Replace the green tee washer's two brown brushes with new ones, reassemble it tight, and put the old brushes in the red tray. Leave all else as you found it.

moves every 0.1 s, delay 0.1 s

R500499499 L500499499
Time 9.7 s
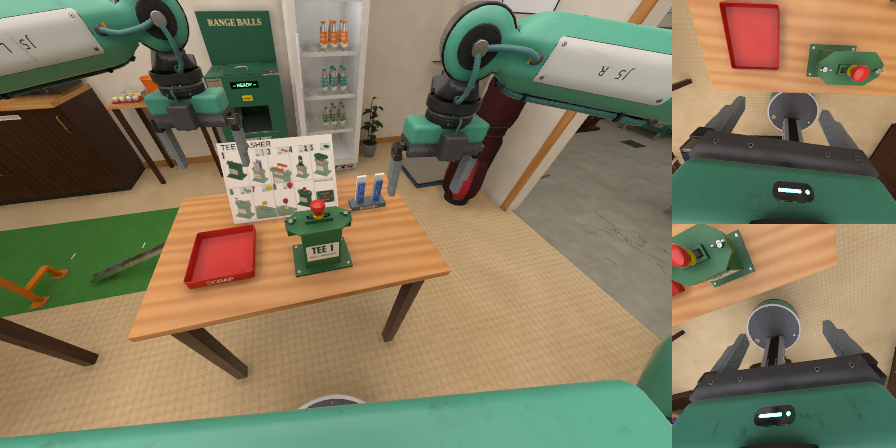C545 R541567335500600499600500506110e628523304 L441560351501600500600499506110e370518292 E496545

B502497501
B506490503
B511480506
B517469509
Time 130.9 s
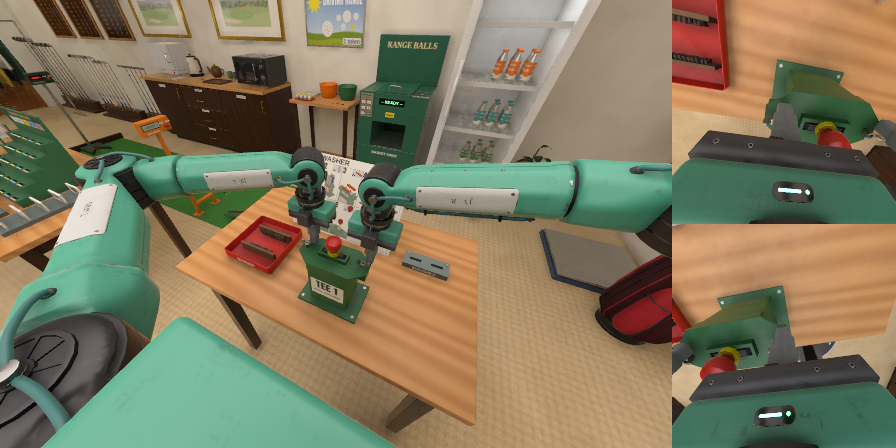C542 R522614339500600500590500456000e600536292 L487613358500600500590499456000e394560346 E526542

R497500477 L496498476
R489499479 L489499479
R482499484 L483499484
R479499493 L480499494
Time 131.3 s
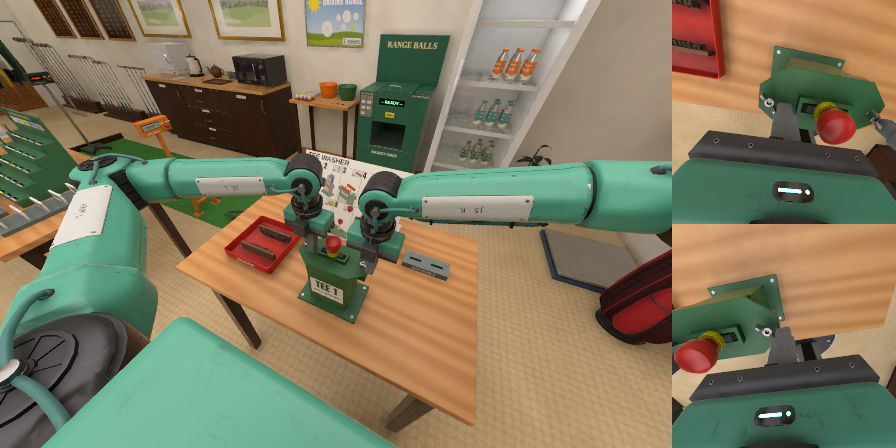C542 R520614331500600500590500455000e601534291 L484612350500600500590500456000e392560345 E526542

R478500502 L478499503
R481499510 L481499510
R486499516 L486499515
R496499519 L496499519
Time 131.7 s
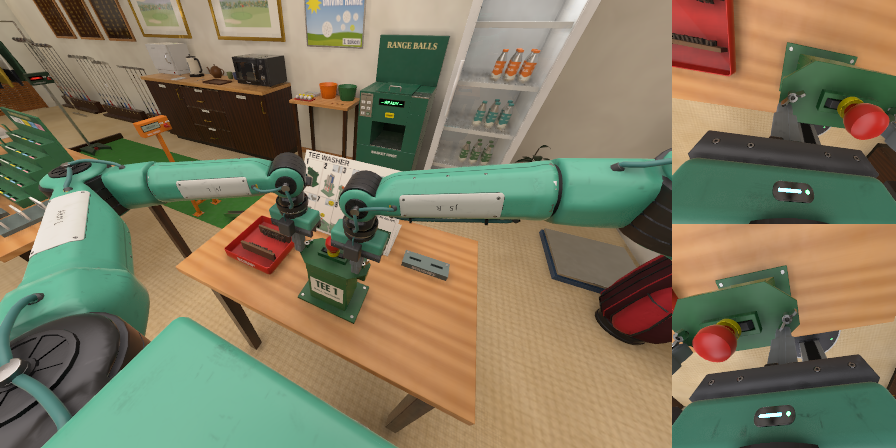C542 R512614333500600500590500456000e595534294 L476612352501600500590499456000e385561340 E526542

R505499521 L505499521e508497507
R513499519 L513499519
R518499513 L518499514
R522500504 L521499504
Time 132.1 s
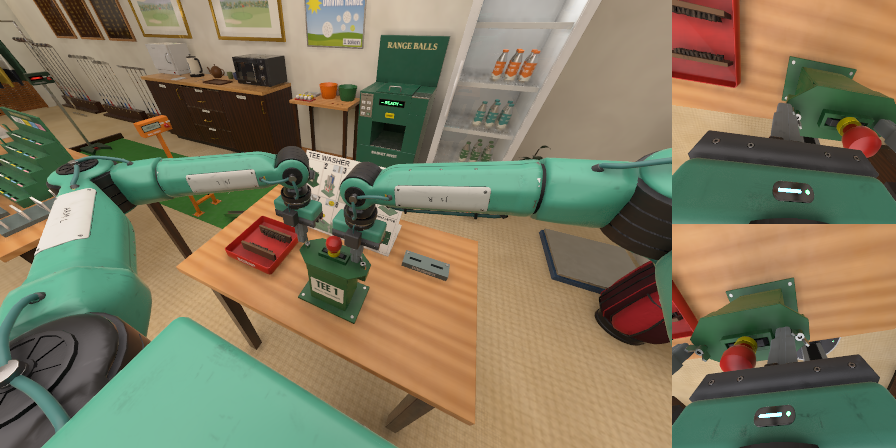C542 R514615341500600500590500456000e593537296 L479613360500600499590499456000e387560342 E526542

R523499495 L522499494
R520498487 L520498487
R515498481 L515498482
R506499478 L506498478
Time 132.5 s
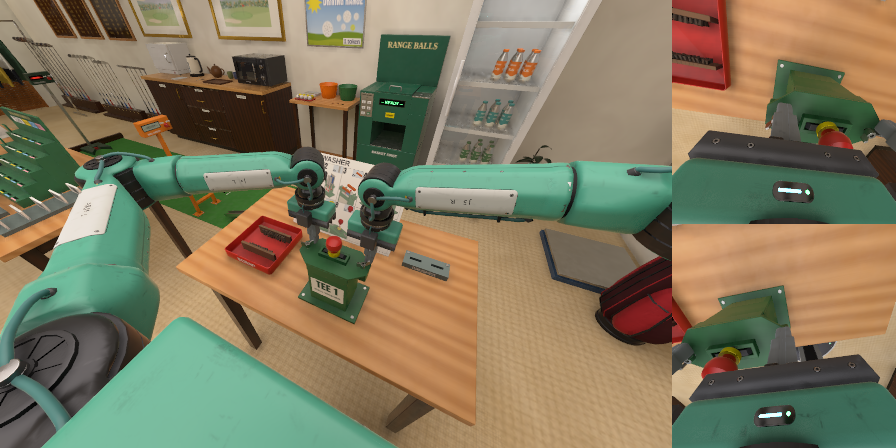C542 R522615339500600500590500455000e599536292 L487613358500600500590500456000e394561346 E526542

R496499476 L496499476
R488499479e494495501 L488499479
R482499484 L483499484
R479499493 L480499493
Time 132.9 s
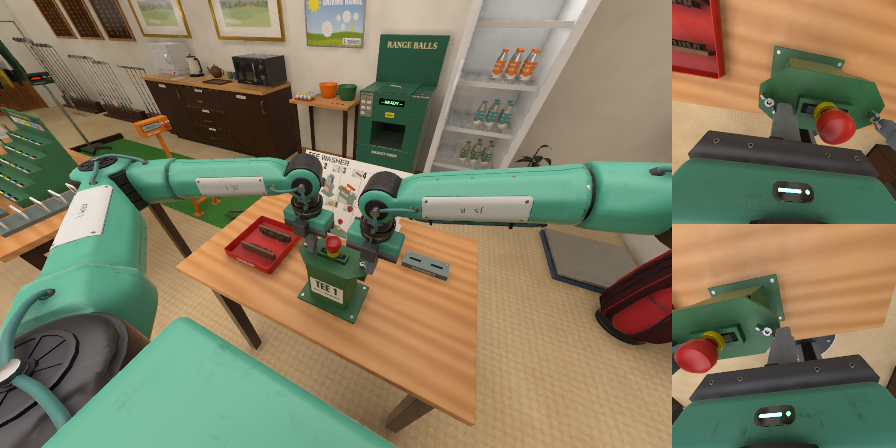C542 R520614331500600500590500455000e601534291 L484612350501600500590500456000e392561345 E526542

R478500502 L478499503e482497487
R481500510 L481500510
R486499516 L486499516
R495499519 L496499519
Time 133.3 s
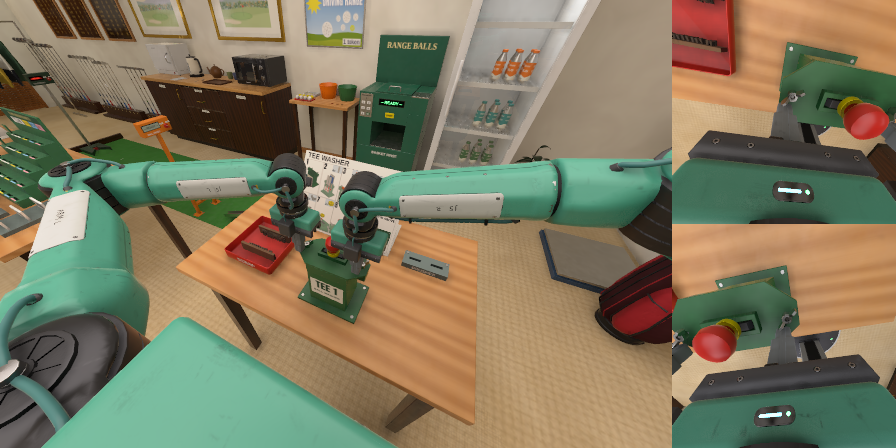C542 R512615333500600500590499455000e594534294 L476613352501600500590499456000e385560340 E526542

R505499521 L505499521
R513499519 L513499519
R519499513 L518499514
R521499504 L521499504
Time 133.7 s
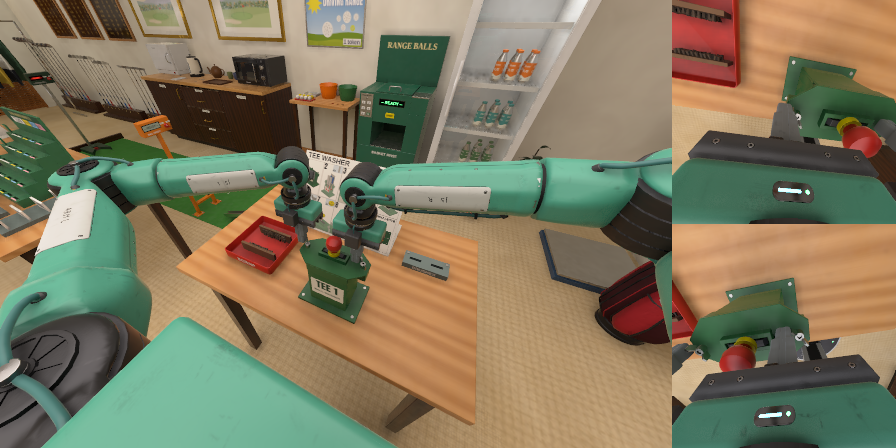C542 R514615341500600500590500456000e593537296 L479613360500600499590499456000e387561342 E526542

R523499495 L522499494
R520499487 L520498487
R515499481 L515498481
R505499478 L506499478e504498503
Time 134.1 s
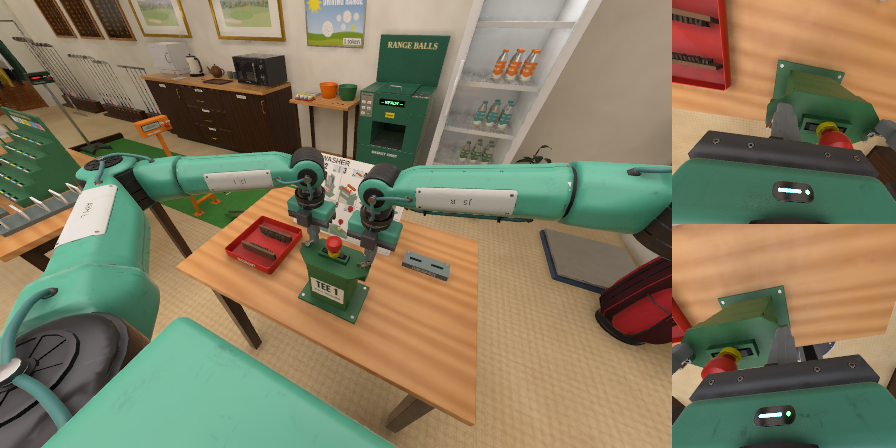C542 R522615339500600500590500455000e600536292 L487613358500600500590500456000e394561346 E526542

R496499477 L496499476e496497497
R488499479 L488499479
R483499484 L483499484
R479499493e483497507 L480499494
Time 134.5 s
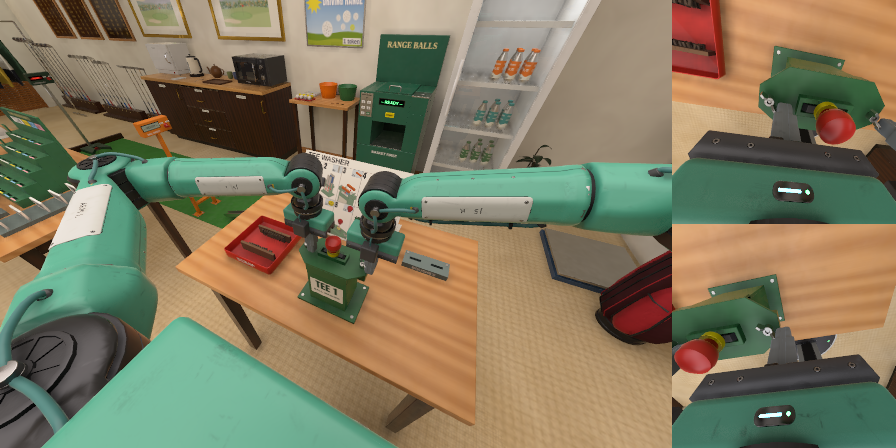C542 R520615331500600500590500455000e601535291 L484612350501600500590500456000e393560345 E526542

R478499502e479499509 L478499503
R481499510 L481499510
R486499516 L486499516
R495499519 L496499519
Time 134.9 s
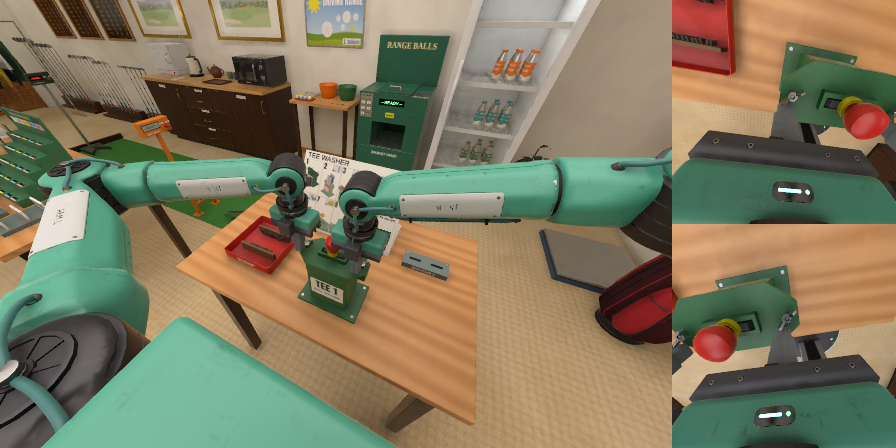C542 R512615333500600500590500456000e595534294 L476612352501600500590499456000e385560340 E526542

R505499521 L505499521
R513499518 L512499519
R519499513 L518499514
R521499504 L521499504
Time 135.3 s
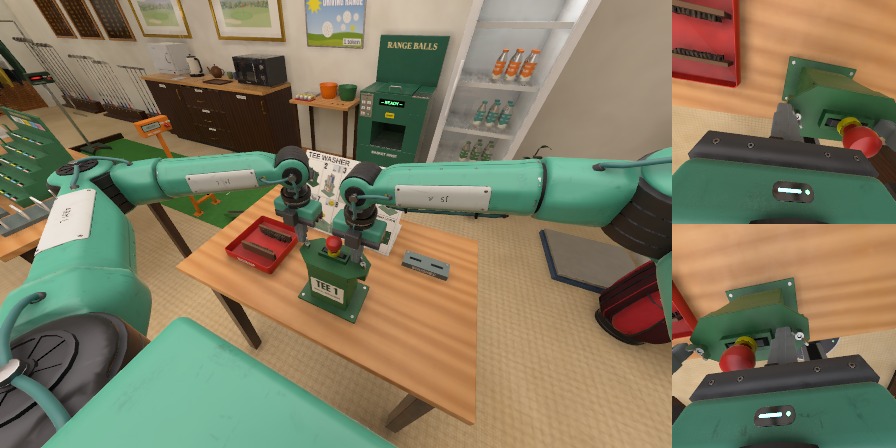C542 R514614341500600500590500456000e593536296 L479613360500600499590499456000e387560341 E526542

R523499495 L523498494
R520499487 L520498487
R515499481 L515498481
R506499478 L506499478
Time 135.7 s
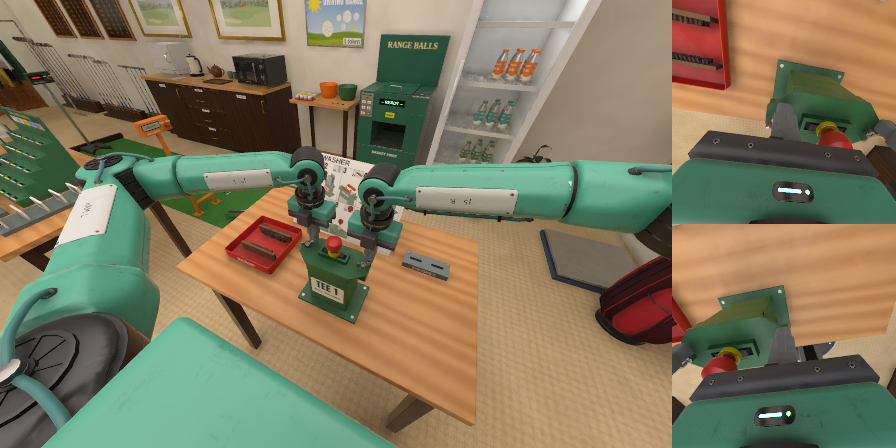C542 R522615339500600500590500455000e599536292 L487612358500600500590500456000e394561346 E526542

R496499477 L496499476e496498498
R488499479 L488499479e489497493
R482499484 L483499484
R480499493 L480499493
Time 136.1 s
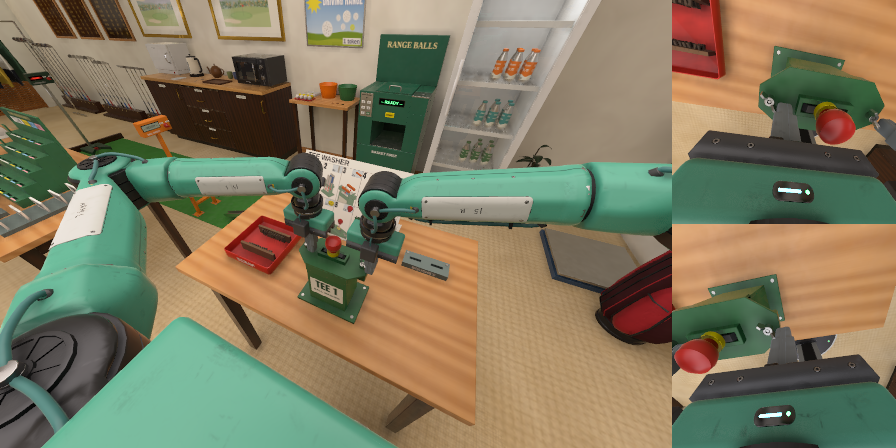C542 R520615331500600500590500455000e601535291 L484612350501600500590500456000e393560345 E526542

R478499502 L478500503
R480499510 L481499510
R486499516 L486499516
R496499519e489503505 L495499519
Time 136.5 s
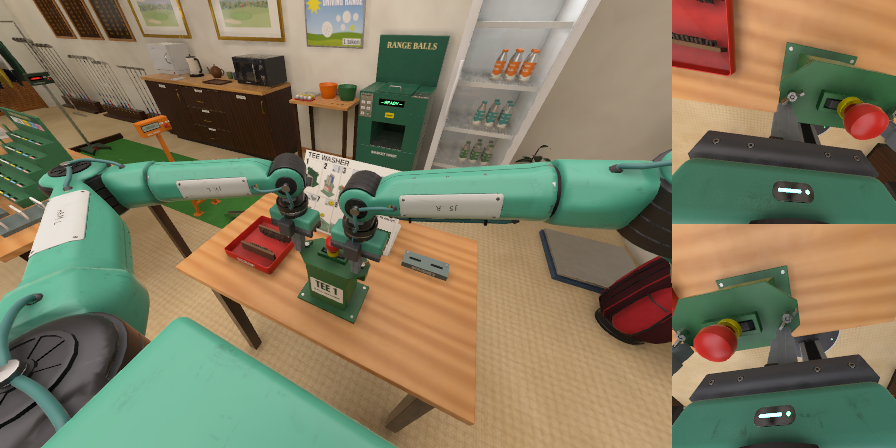C542 R512614333500600500590500456000e595535295 L476612352501600500590499456000e385560340 E526542

R505499521 L505499521
R513499518 L513499519
R518500513 L518499514
R522500504 L521499504
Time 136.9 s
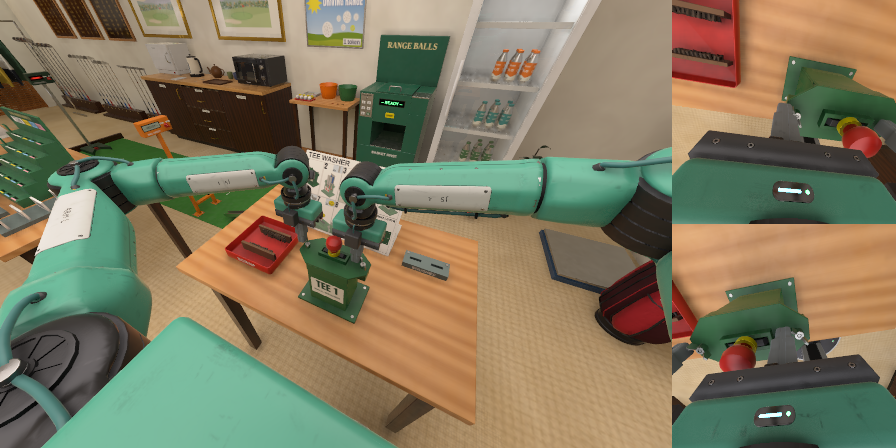C542 R514614341500600500590500456000e593536296 L479613360500600499590499456000e387561342 E526542

R523499495 L522498494
R520498487 L520498487
R515498481 L515498481e510498507
R507499480 L507499480e505497503
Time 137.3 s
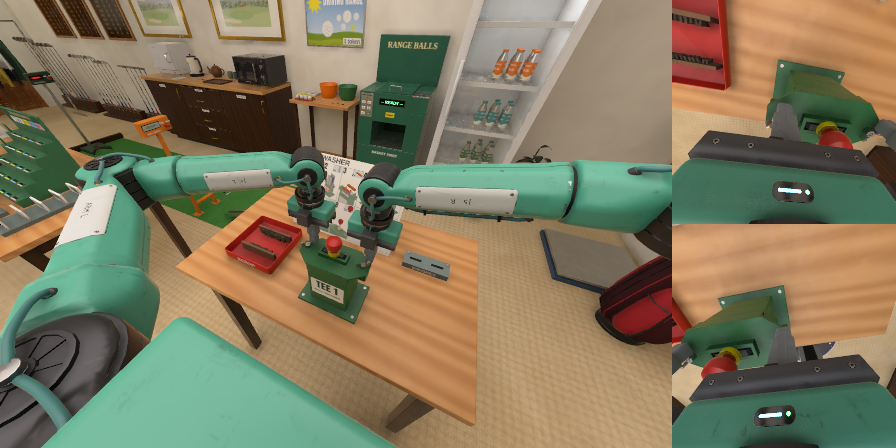C542 R522614339500600500590500455000e599536292 L487612358500600500590500456000e394561346 E526542

R499499482 L499499482
R496499487 L496499487
hold
R498499491
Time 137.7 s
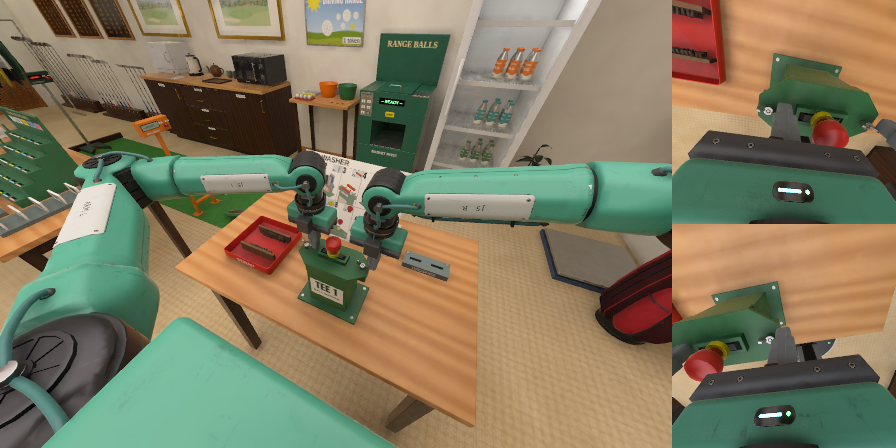C542 R523614334500600501589500455000e602535289 L487612353501600501590500456000e394560345 E526542

hold
hold
hold
R500496497 L501496497
